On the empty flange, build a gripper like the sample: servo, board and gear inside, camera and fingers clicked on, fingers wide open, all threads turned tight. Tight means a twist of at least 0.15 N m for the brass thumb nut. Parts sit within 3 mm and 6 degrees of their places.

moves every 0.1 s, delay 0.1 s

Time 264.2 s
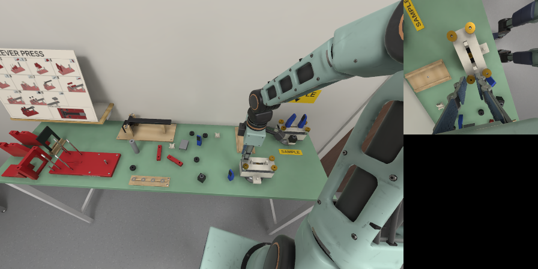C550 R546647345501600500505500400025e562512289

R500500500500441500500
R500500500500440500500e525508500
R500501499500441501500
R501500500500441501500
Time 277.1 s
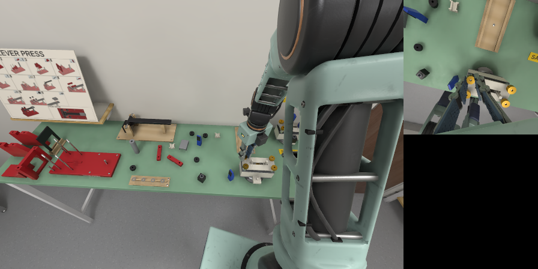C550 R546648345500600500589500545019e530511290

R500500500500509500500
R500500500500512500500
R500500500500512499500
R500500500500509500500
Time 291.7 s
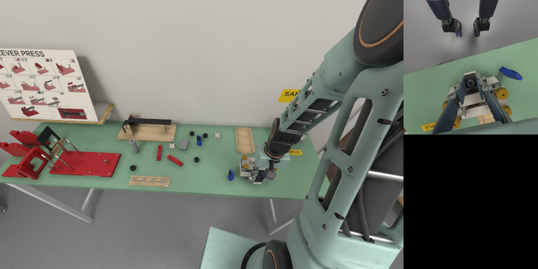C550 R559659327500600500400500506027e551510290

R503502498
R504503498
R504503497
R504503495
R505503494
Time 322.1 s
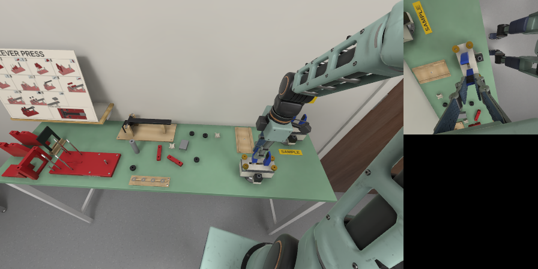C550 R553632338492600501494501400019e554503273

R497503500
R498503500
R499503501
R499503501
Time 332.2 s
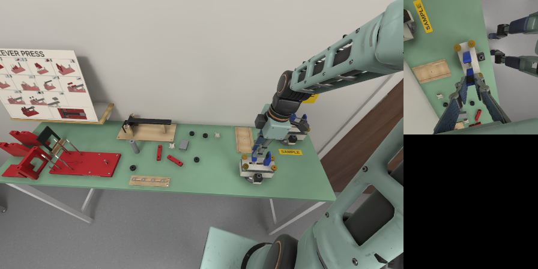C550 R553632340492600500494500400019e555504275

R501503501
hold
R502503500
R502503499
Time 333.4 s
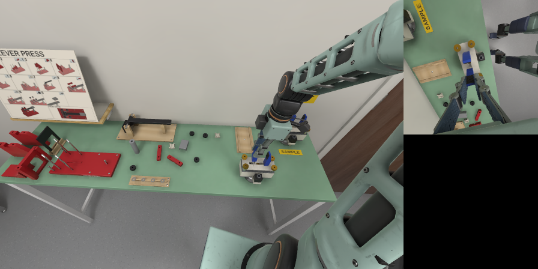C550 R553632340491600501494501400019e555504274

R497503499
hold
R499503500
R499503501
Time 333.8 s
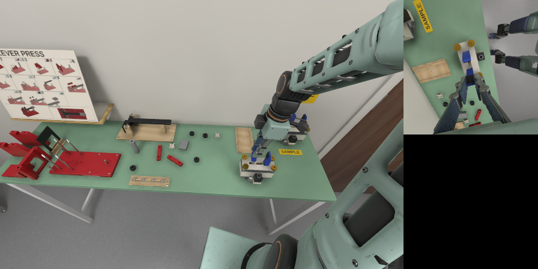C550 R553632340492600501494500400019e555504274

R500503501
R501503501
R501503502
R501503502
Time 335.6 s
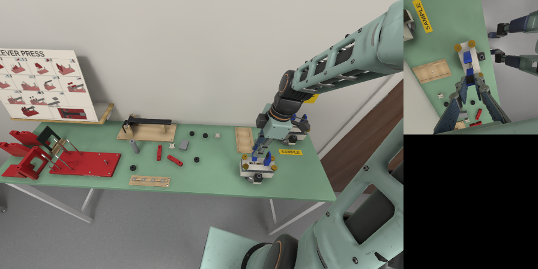C550 R554632340490600501494500400019e556504275

R502503497
R501503496
R500503496
R499503496
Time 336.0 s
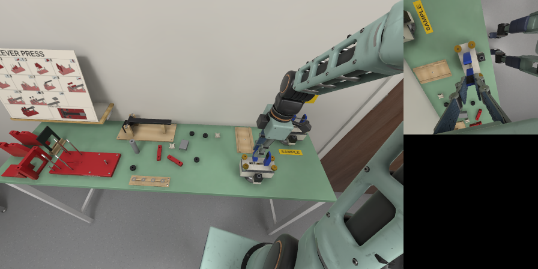C550 R554632340491600501494500400019e555504274

hold
R498503497
R497503497
R497503498
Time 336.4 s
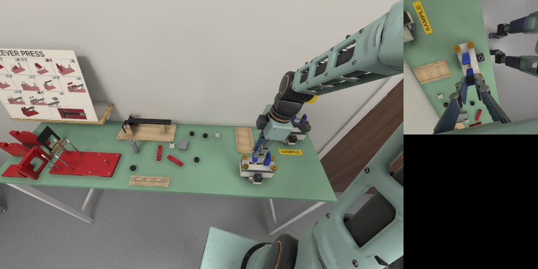C550 R553632339492600501493500400019e554504273

R497503499
R497503500
hold
R499503500
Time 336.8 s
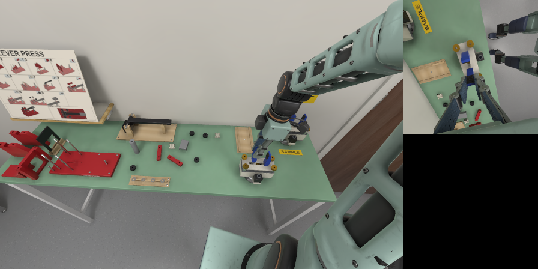C550 R552632339492600500494500400019e554504274

R499503501
R498503502
hold
R499503502
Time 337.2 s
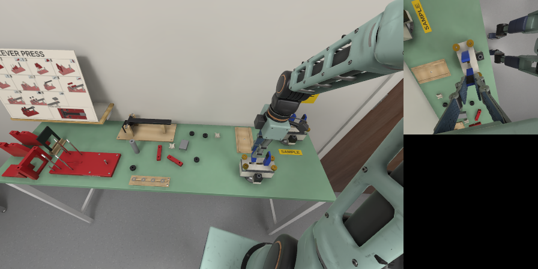C550 R552632340492600500493499400019e555504275

R500503502
R500503503
R500503501
hold
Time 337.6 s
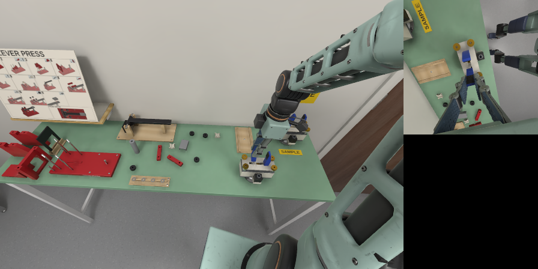C550 R552632341491600500493499400019e555504275

hold
hold
hold
R500503499
hold
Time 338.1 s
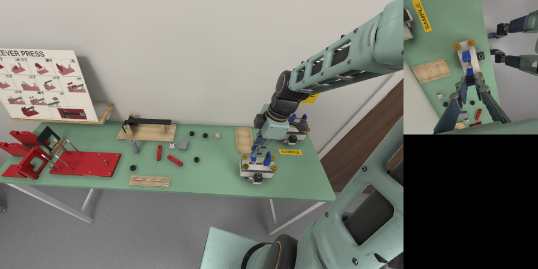C550 R552632340491600500494500400019e555504275

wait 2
R500503500
R501503501
hold
R502503502
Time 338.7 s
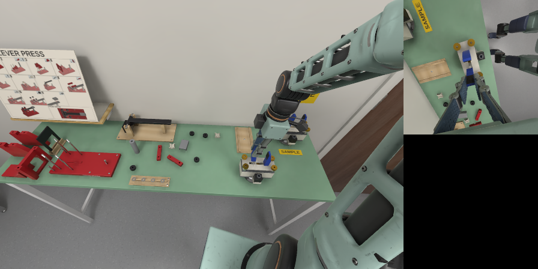C550 R552632341491600500494499400019e555504275

hold
R502503502
R503503502
R504503502
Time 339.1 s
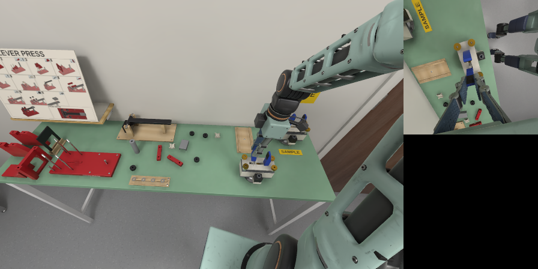C550 R553632341491600499494499400019e555505276

R504503502
R504503501
R503503499
R504503498
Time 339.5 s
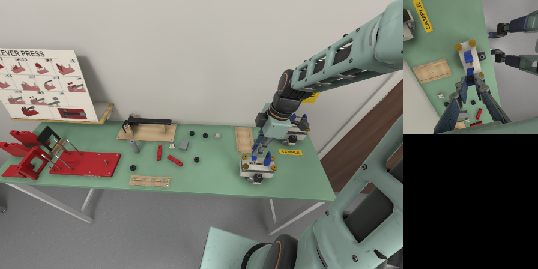C550 R554632341490600500493499400019e556505276

hold
R503503498
R503503497
hold
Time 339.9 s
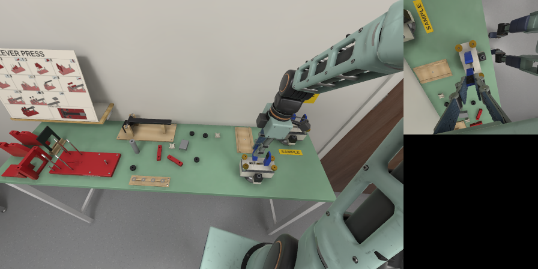C550 R554632341490600501494500400019e556504275

R502503496
R502503496
R501503496
R500503497
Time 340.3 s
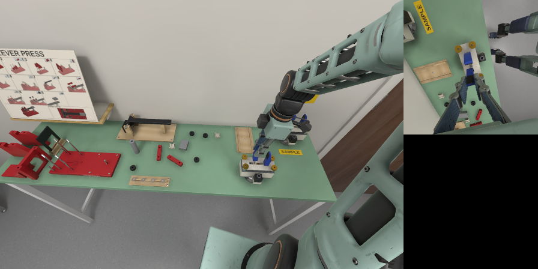C550 R554632340491600501494500400019e555504274

R500503496
R500503496
R499503496
hold
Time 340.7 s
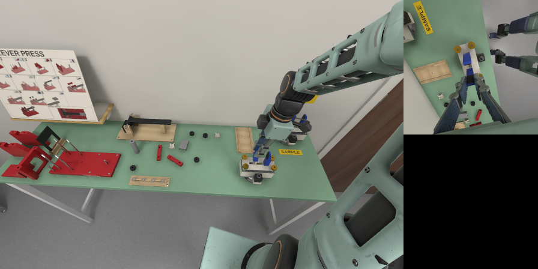C550 R554632340491600501494501400019e555504274

R499503497
R498503497
R497503497
hold
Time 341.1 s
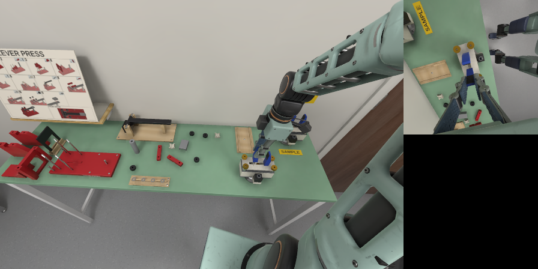C550 R554632339491600501493500400019e555504274

R500503498
hold
R500503499
hold
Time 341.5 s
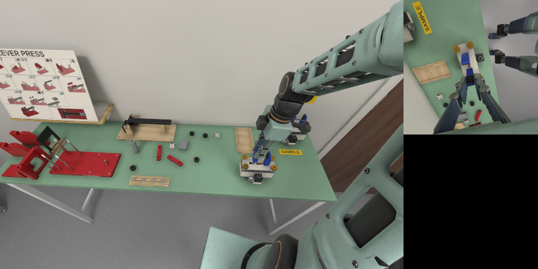C550 R554632339491600501493500400019e555504274

hold
R499503499
R497503499
hold
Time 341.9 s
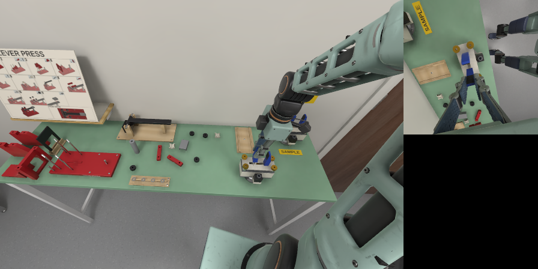C550 R553632339492600501493500400019e554504274

R497503500
R499503500
hold
hold
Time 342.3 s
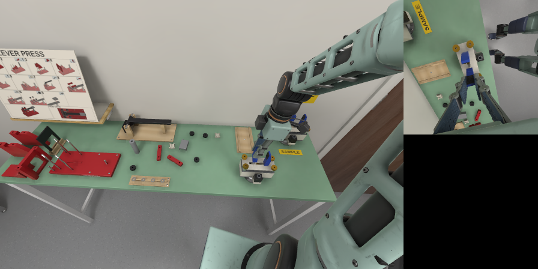C550 R553632339492600500494500400019e555504274

hold
hold
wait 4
R499503499
R497503500
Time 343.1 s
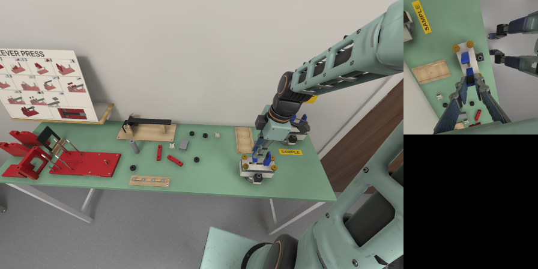C550 R553632339492600500494500400019e555504274

hold
R497502500
R498503501
hold
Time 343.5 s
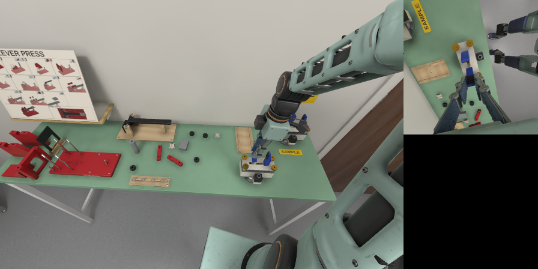C550 R552632339492600500494500400019e554504274

hold
R500502500
hold
R500503500
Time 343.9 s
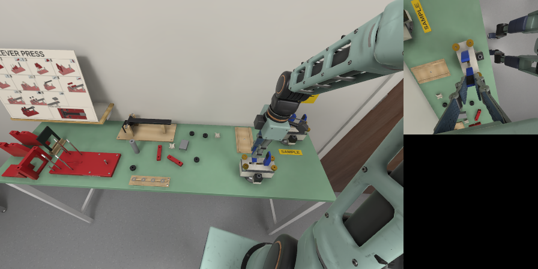C550 R552632339491600500494499400019e555504274

hold
hold
R499503501
R498503503
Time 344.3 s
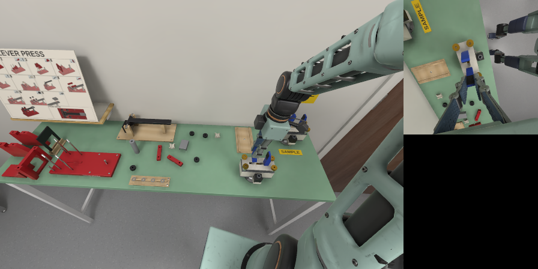C550 R552632340492600500493499400019e555504275

R499503503
R500503503
hold
R499503503
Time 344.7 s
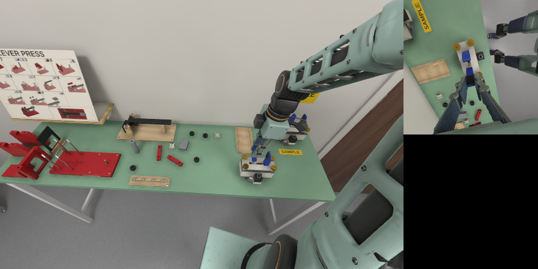C550 R552632340492600499493499400019e555504276

R500503503
R500502504
R500503504
R500503504
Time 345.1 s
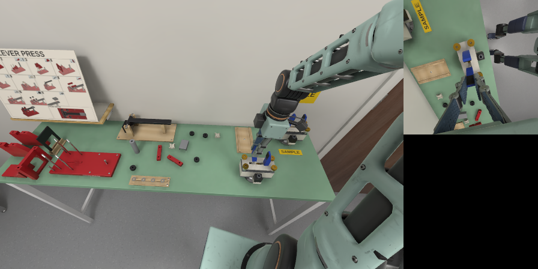C550 R552632341491600499493498400019e555505276

R501502505
R502502505
hold
R503503505
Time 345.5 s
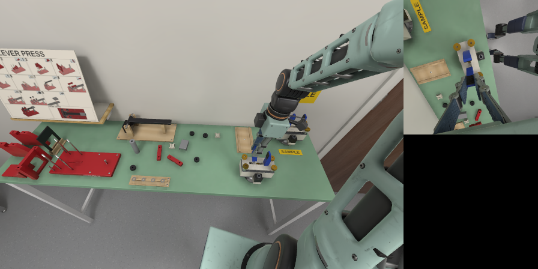C550 R553632341491600498493497400019e556505277

R504502506
hold
R505502505
R506502505
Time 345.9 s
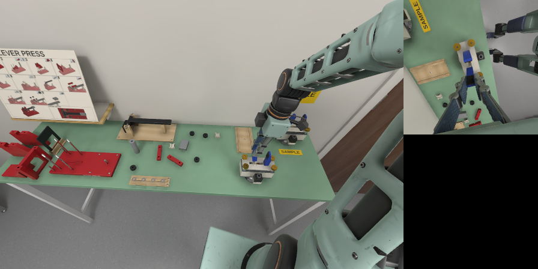C550 R553632341490599497493497400019e557505277

R506502504
R501503499501501499500
R500502498
hold
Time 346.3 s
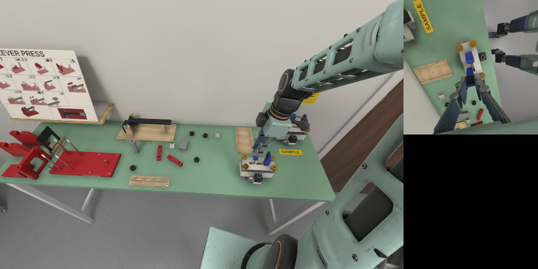C550 R554632342491600500493500400019e556505276

R500503499500501500500
hold
hold
R501503500
R502503499
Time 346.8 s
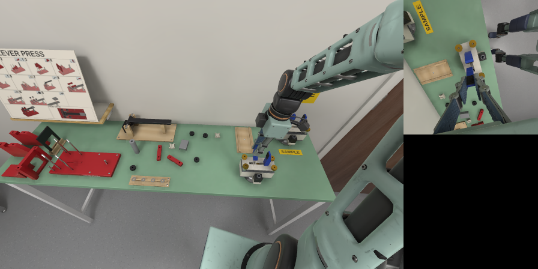C550 R554632342491600500492500400019e556505276

R502503498
R503503498
R503503497
R503503497
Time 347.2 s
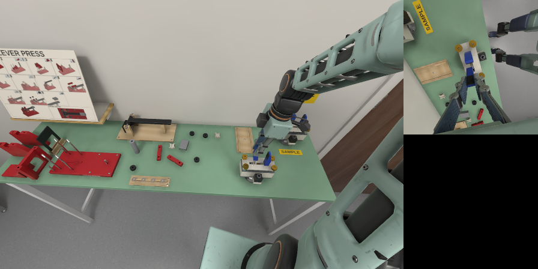C550 R554632341490600501492500400019e556505275

R503503497
R503503496
hold
R502503497
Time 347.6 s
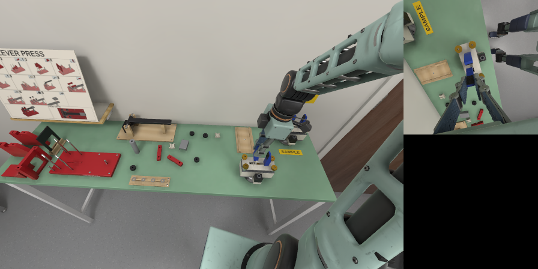C550 R555632341490600501492501400019e556504275

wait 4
R501504498
hold
R500503499
hold
hold
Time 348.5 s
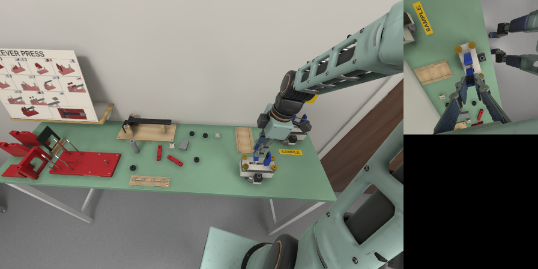C550 R554632341491600501492500400019e556504275

R501503498
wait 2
R501503497
R500503498
R500503499
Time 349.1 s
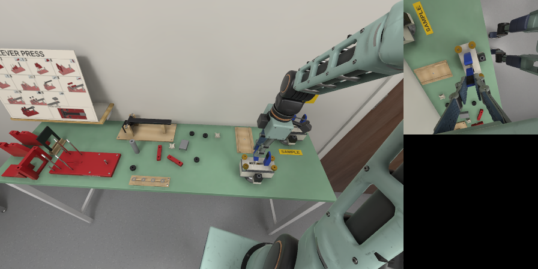C550 R555632341491600501492500400019e556504274

hold
R501503500
hold
R502503500
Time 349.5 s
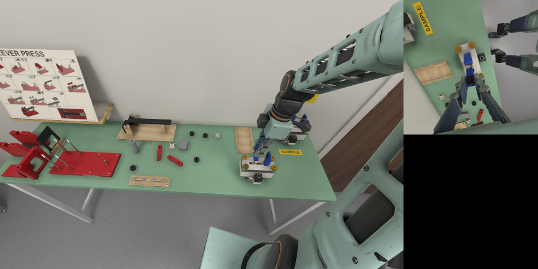C550 R554632341491600501492500400019e556504275

R503503499
hold
R502503498
R502503497
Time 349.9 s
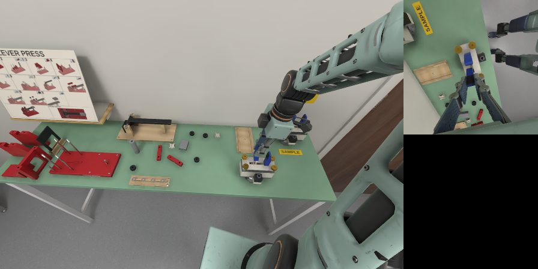C550 R555632341490600501492500400019e556504275

hold
R501503497
R500503497
R499503497
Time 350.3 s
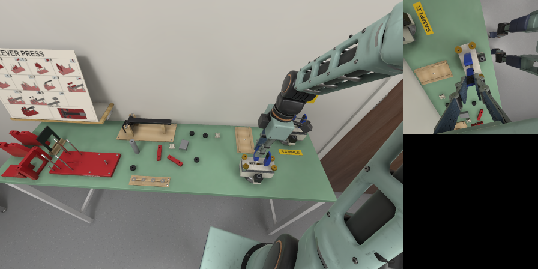C550 R555632340490600501492501400019e556504274

R498503497
hold
R498502499
R497503500
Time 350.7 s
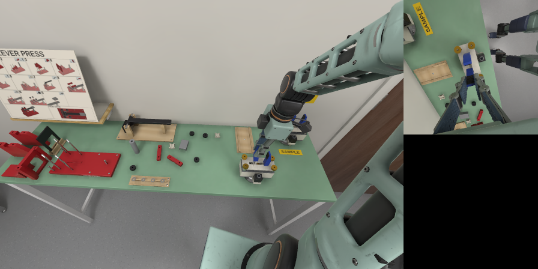C550 R554632340491600501492501400019e555504274

R498503501
R499503502
R500503502
R501503503
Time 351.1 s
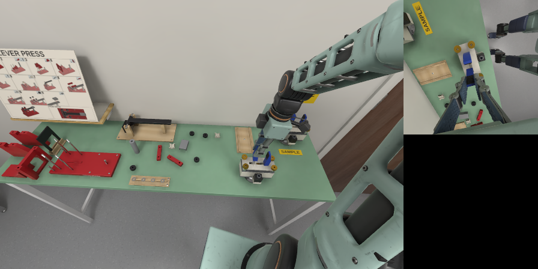C550 R554632341491600500492499400019e555504275

R501503503
R501502502
R501502500
R500503500
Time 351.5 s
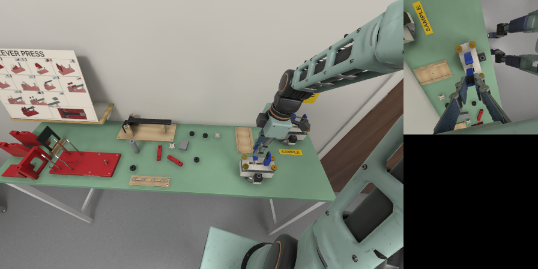C550 R554632341491600500492499400019e556505276

R500503500
hold
hold
R501502500
R502503501
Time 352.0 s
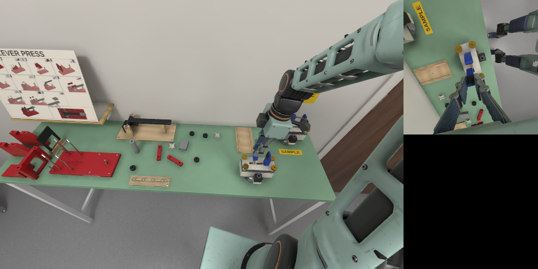C550 R554632341491600500492499400019e556505276

R503503501
R504503500
R504503499
R504502499
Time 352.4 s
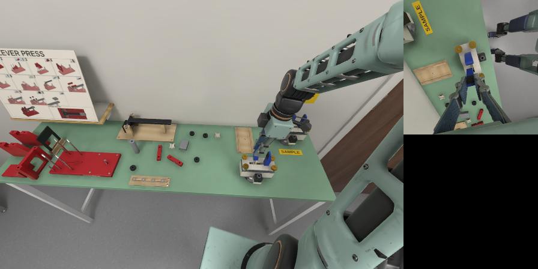C550 R555632341490599500492499400019e556505276

R504502498
R502503497
hold
R501503496
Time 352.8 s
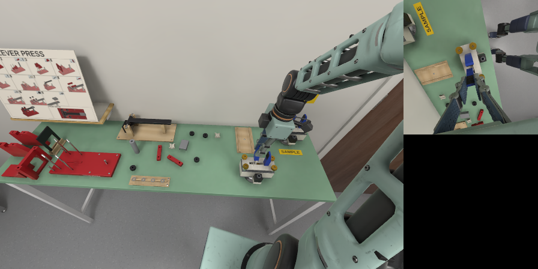C550 R555632341490600501492500400019e556504275

R500503495
hold
R500503497
R499503497
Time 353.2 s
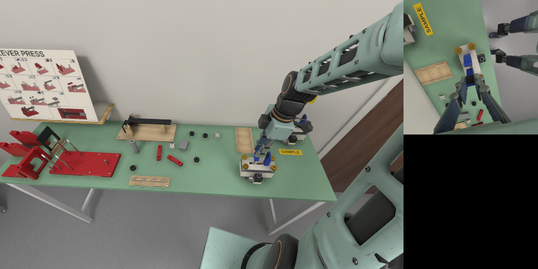C550 R555632340491600501492501400019e556504274

R498503497
R498503497
R498503497
R497503498
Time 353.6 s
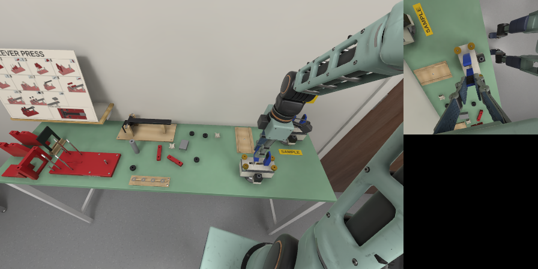C550 R555632340491600501492500400019e555504274

R497503500
hold
R498503500
R498503501
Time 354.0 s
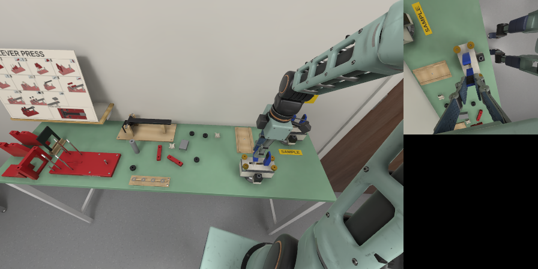C550 R554632340491600500492500400019e555504274

R498503502
hold
R499502502
R500502503
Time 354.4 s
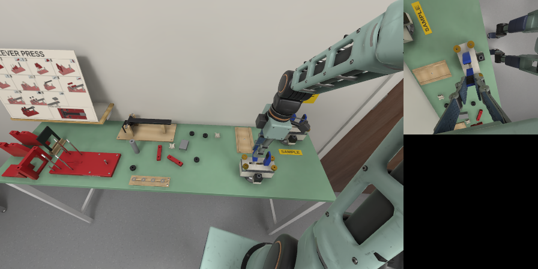C550 R554632340491600500492499400019e555504275

R500503503
R500502500
R500503499
R500503500
